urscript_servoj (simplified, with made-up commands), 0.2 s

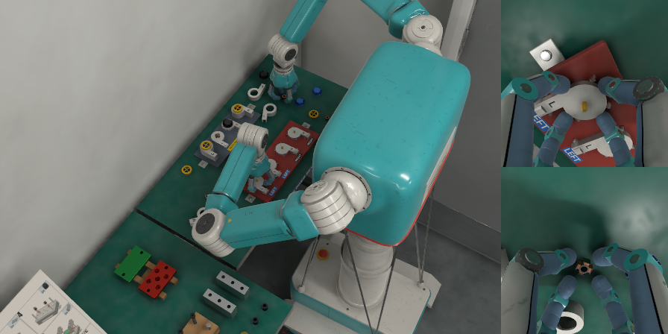R joints 92 48 -122 101 93 -43 -75, 431 -237 814, 0 0 -100, -79 62 0, 26, tips 0 -20 123, 20 0 122, 0 19 123, -20 0 122. L joints 50 30 -66 111 -123 96 95, 343 94 824, 0 -1 -100, 98 21 0, 38, tips 0 26 122, 27 0 123, 0 -26 123, -26 0 123. Torso joints 469. Base. Camera -232 948 2415, 32 -46 -83, -86 -50 -6
right: servoj([1.6117, 0.8295, -2.1289, 1.7624, 1.6159, -0.7500, -1.3055])
right: rq_move(203)
right: set_thumb([0.000, -0.020, 0.123])
right: set_index([0.020, 0.000, 0.122])
right: set_middle([0.000, 0.019, 0.123])
right: set_ring([-0.020, 0.000, 0.122])
left: servoj([0.8786, 0.5275, -1.1446, 1.9435, -2.1388, 1.6755, 1.6613])
left: rq_move(178)
left: set_thumb([0.000, 0.026, 0.122])
left: set_index([0.027, 0.000, 0.123])
left: set_middle([0.000, -0.026, 0.123])
left: set_ring([-0.026, 0.000, 0.123])
set_torso([0.469])
set_base([0.000, 0.000, 0.0000])

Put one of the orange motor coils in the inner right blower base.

right: servoj([1.6019, 0.8232, -2.1294, 1.7535, 1.6101, -0.7454, -1.3044])
right: set_thumb([0.000, -0.020, 0.124])
right: set_index([0.020, 0.000, 0.123])
right: set_middle([0.000, 0.020, 0.123])
right: set_ring([-0.020, 0.000, 0.123])
left: servoj([0.8790, 0.5271, -1.1442, 1.9403, -2.1387, 1.6740, 1.6594])
left: rq_move(185)
left: set_index([0.024, 0.000, 0.122])
left: set_middle([0.000, -0.023, 0.122])
left: set_ring([-0.023, 0.000, 0.122])
set_base([0.000, 0.000, 0.0001])
